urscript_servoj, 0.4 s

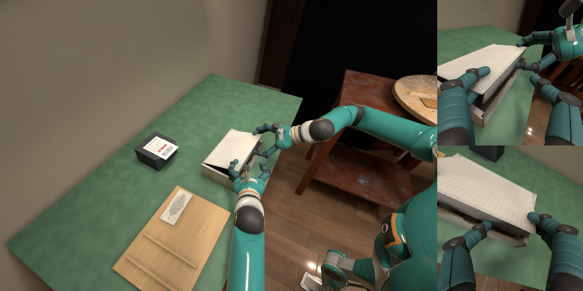R joints 80 56 -45 123 -148 85 -50, 598 -115 97, 77 13 -62, 40 -85 33, 64, tips 0 -40 146, 12 37 146, -12 46 147. L joints 78 66 -55 114 -107 17 -76, 566 11 113, 44 -85 -30, -85 -50 17, 66, tips 0 43 145, 12 -41 147, -12 -39 146. Torso joints 385. Base. Camera 421 409 641, 38 -57 -73, -81 -58 2
servoj([1.3962, 0.9716, -0.7906, 2.1532, -2.5824, 1.4807, -0.8718]) # right
rq_move(125) # right
set_thumb([0.000, -0.040, 0.146]) # right
set_index([0.012, 0.037, 0.146]) # right
set_middle([-0.012, 0.046, 0.147]) # right
servoj([1.3667, 1.1508, -0.9626, 1.9877, -1.8616, 0.3024, -1.3210]) # left
rq_move(121) # left
set_thumb([0.000, 0.043, 0.145]) # left
set_index([0.012, -0.041, 0.147]) # left
set_middle([-0.012, -0.039, 0.146]) # left
set_torso([0.385])
set_base([0.000, 0.000, 0.0000])

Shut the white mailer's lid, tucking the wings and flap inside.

servoj([1.3366, 1.0976, -0.7060, 2.1890, -2.4426, 1.3270, -0.9119]) # right
rq_move(122) # right
set_thumb([0.000, -0.043, 0.146]) # right
set_index([0.012, 0.041, 0.147]) # right
set_middle([-0.012, 0.041, 0.147]) # right
servoj([1.3340, 1.1433, -0.9547, 2.0066, -1.9943, 0.2841, -1.2657]) # left
rq_move(126) # left
set_index([0.012, -0.037, 0.146]) # left
set_torso([0.384])
set_base([0.000, 0.000, -0.0001])
